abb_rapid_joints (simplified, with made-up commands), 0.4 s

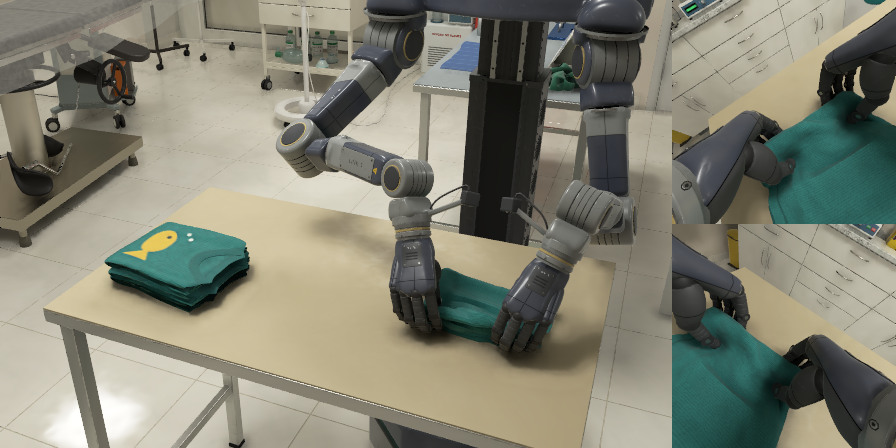R joints 19 56 -78 83 39 -65 56, 530 36 19, -15 24 -96, 98 18 -11, 19, tips 16 30 124, 21 64 125, 4 65 125, -12 60 121, -28 62 109. L joints 25 27 -28 91 28 -84 4, 528 154 19, -15 -24 -96, -98 18 11, 19, tips 15 -31 124, 21 -65 125, 4 -65 125, -12 -60 121, -27 -62 109. Torso joints 517. Base. Camera 1511 301 729, -80 -37 -47, -41 91 -1
T_ROB_R: MoveAbsJ [19.1,56.2,-78.3,82.6,39.4,-65.2,56.4], v10, fine, tool0;
T_ROB_R: g_MoveTo 19.1;
T_ROB_R: Set_thumb [15.8,30.4,124.1];
T_ROB_R: Set_index [21.2,64.0,125.1];
T_ROB_R: Set_middle [4.1,65.1,124.6];
T_ROB_R: Set_ring [-12.2,60.1,121.0];
T_ROB_R: Set_little [-27.9,62.2,109.4];
T_ROB_L: MoveAbsJ [25.3,27.4,-28.3,91.3,28.1,-84.3,4.3], v10, fine, tool0;
T_ROB_L: g_MoveTo 18.8;
T_ROB_L: Set_thumb [15.2,-31.4,124.0];
T_ROB_L: Set_index [21.2,-65.1,124.9];
T_ROB_L: Set_middle [4.3,-65.4,125.1];
T_ROB_L: Set_ring [-12.2,-60.3,121.4];
T_ROB_L: Set_little [-27.5,-61.9,109.4];
Set_torso [516.6];
Set_base [0.0,0.0,0.0];

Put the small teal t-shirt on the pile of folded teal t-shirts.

T_ROB_R: MoveAbsJ [18.5,56.6,-77.6,81.3,41.8,-66.1,55.4], v20, fine, tool0;
T_ROB_R: g_MoveTo 22.0;
T_ROB_R: Set_thumb [14.8,28.4,124.1];
T_ROB_R: Set_index [21.2,65.0,125.1];
T_ROB_R: Set_middle [4.1,65.8,124.0];
T_ROB_R: Set_ring [-12.1,65.4,121.4];
T_ROB_R: Set_little [-27.9,67.5,109.4];
T_ROB_L: MoveAbsJ [25.1,28.1,-28.2,90.1,28.5,-85.5,4.7], v20, fine, tool0;
T_ROB_L: g_MoveTo 21.7;
T_ROB_L: Set_thumb [15.2,-28.1,124.0];
T_ROB_L: Set_index [21.2,-64.4,124.9];
T_ROB_L: Set_middle [4.2,-65.6,125.4];
T_ROB_L: Set_ring [-12.2,-65.5,121.3];
T_ROB_L: Set_little [-27.5,-68.2,109.4];
